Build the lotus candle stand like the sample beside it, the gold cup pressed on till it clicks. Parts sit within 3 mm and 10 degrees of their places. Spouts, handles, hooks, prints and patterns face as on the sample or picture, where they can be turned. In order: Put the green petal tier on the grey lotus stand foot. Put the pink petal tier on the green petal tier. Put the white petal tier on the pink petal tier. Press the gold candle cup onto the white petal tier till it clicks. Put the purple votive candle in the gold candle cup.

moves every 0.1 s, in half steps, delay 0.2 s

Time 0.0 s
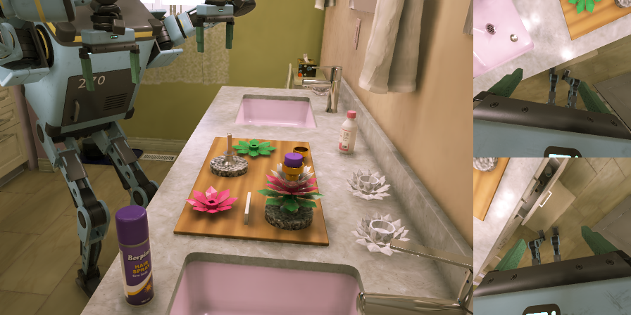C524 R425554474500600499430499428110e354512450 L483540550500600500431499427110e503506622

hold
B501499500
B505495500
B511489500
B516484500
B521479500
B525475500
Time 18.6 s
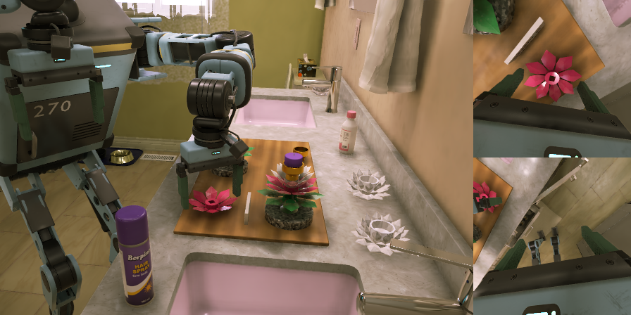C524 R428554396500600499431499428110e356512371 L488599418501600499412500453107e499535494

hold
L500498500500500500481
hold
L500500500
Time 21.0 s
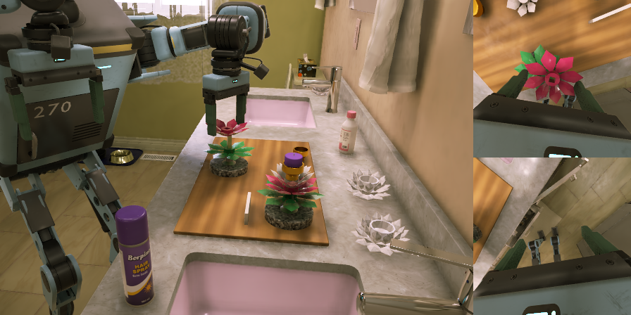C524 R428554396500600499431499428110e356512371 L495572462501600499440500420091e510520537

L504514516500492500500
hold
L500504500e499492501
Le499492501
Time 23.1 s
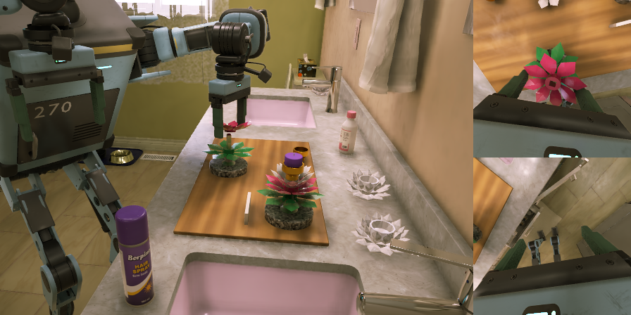C524 R428554395500600499431499428110e356512371 L496578466501600499447500415089e511523542

hold
L500498500503508500500
L500498500504516499500
L500498500506526497500
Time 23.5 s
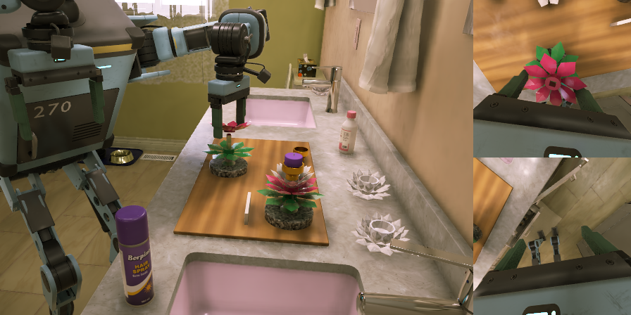C524 R428554396500600499431499428110e356512371 L496577466502600500443501418089e511523541

L499498501509532498500
L499498501510534496500
L500500500510534496500e498490483
L500500500509534495500
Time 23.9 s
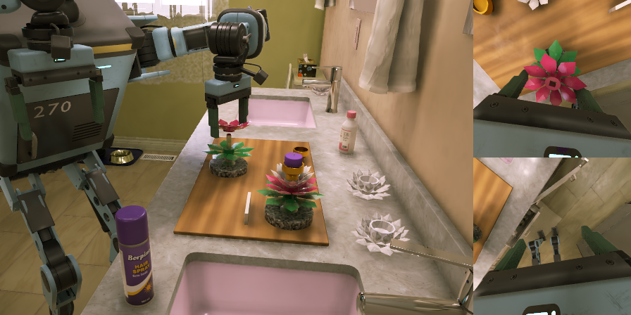C524 R428554396500600499431499428110e356512371 L496577466504600505428506431089e511523538

L499498501509534495500
L499498501510534496500
L500498500510534496500
L501498499509534495500
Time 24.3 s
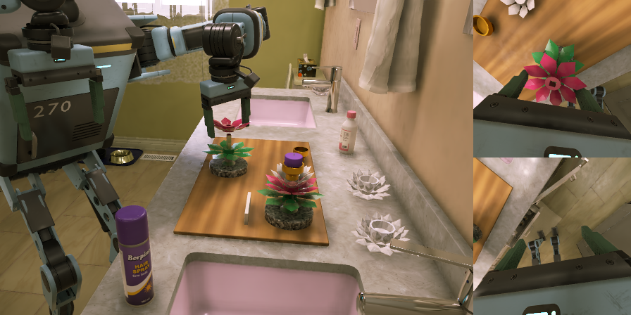C524 R428554396500600499431499428110e356512371 L496577466510599511412514455089e511522535

L500498500507534496500
L500498500509528498500
L500498500506520497500
L500500500501510499500
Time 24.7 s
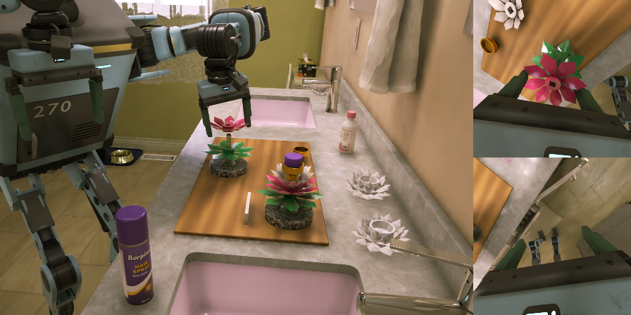C524 R428554396500600499431499428110e356512371 L496576466515598513405518475089e510521532

L500500500500504500500
hold
hold
hold
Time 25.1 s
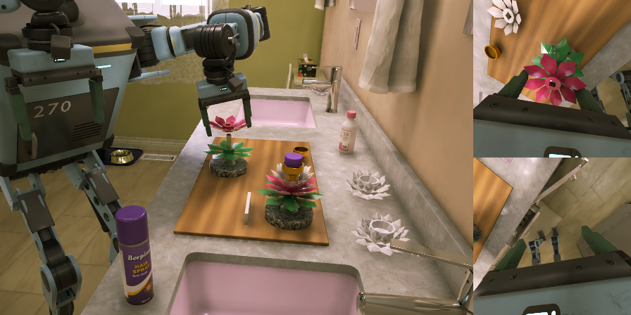C524 R428554396500600499431499428110e356512371 L496576466516598514404519480089e510521532

L500504503e497494497
L500510503501500499500
L500514500
L500516500
L500516500
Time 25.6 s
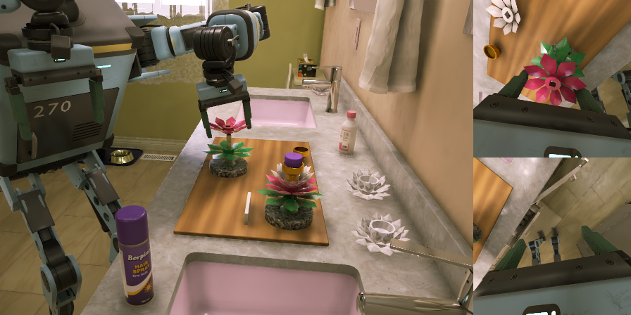C524 R428554396500600499431499428110e356512371 L496579466517598514404519480089e510521532

L499518501
L497524503
L499520501
L499516501
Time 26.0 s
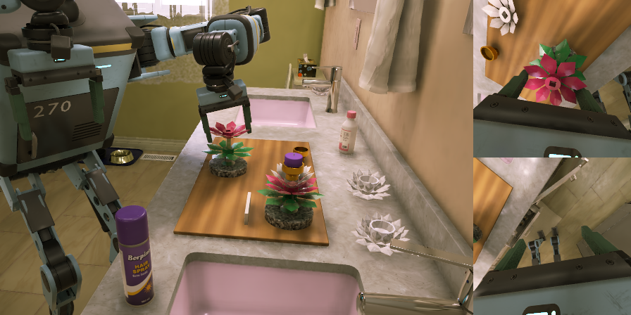C524 R428554395500600499431499428110e356512371 L496582466517598514404519480089e511523531

L499516501
L499516501
L499512501
L499506501
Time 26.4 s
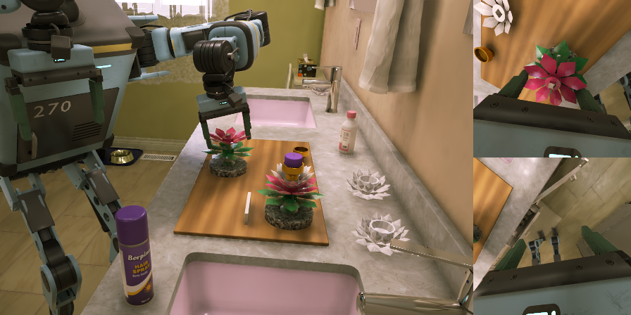C524 R428554396500600499431499428110e356512371 L496586467517598514404519480089e511525531

L500502500
hold
hold
L500498500500500500519
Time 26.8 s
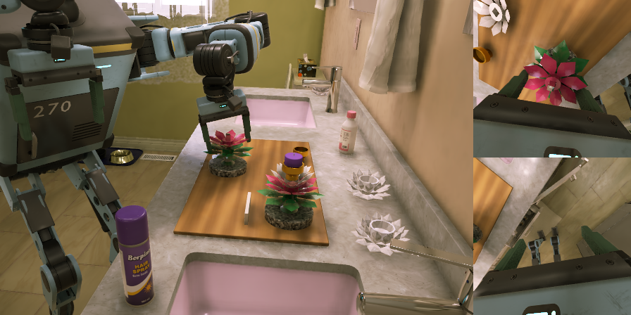C524 R428554396500600499431499428110e356512371 L496586467517598514404519480089e511525531

L500494500
hold
hold
hold
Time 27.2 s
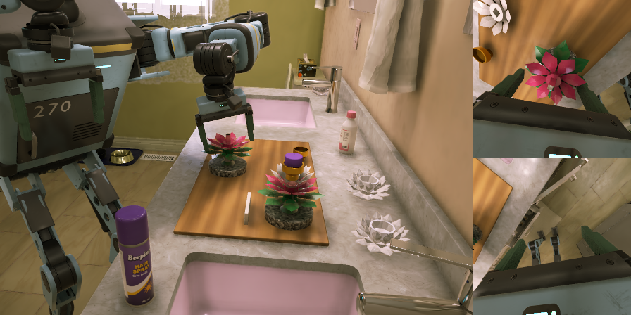C524 R428554396500600499431499428110e356512371 L496586467517598514404519480108e511525531

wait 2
L500492500
L500480500
L500462500
L504446499e494470505
L514442495500498500500
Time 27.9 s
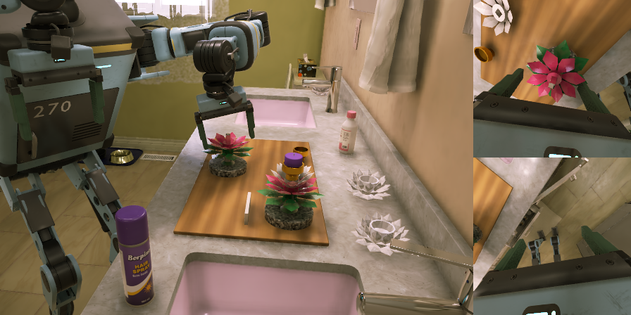C524 R428554396500600499431499428110e356512371 L496581467517598514404519480108e511523532

L530448491499496501480
L552474485496490504500
L572502480493484504500
L584522476491480505500
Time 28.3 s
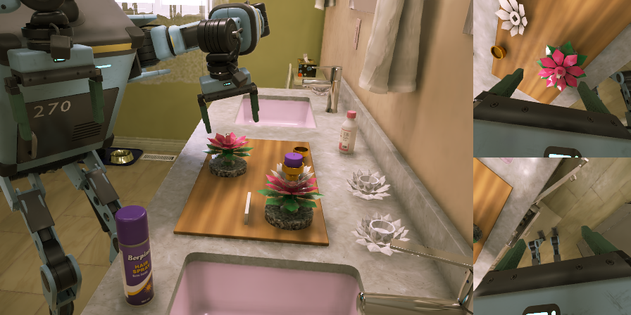C524 R427554396500600499431499428110e356512371 L501571465516598513404518478098e510519533

L590528474490480507500
L592532472490478507500e503522489
L592532472490478507500e501516480
L583536475490480507500
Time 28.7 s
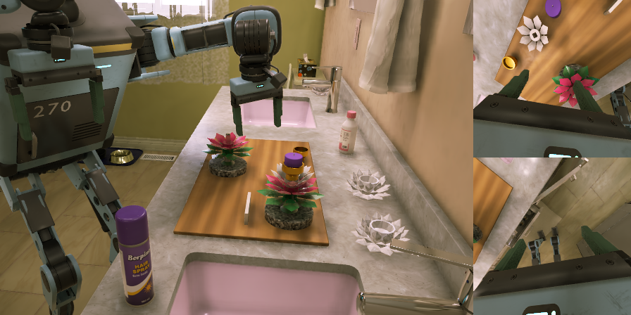C524 R428554396500600499431499428110e356512371 L521576459508599508409510461088e511524531

L569540480491482505500
L544550486493484504500
L520554492493486504500
L506544497494490503500
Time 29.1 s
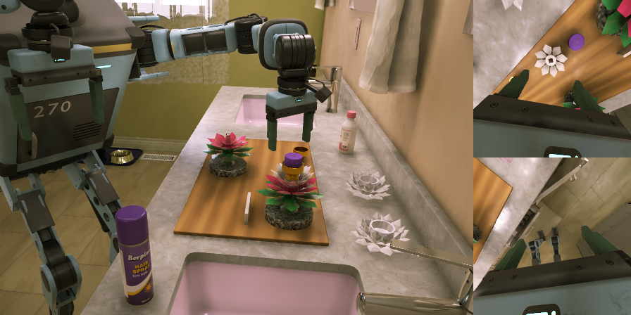C524 R428554396500600499431499428110e356512371 L536585455502600503415503448088e511530527

L501526499
L499512499
hold
hold
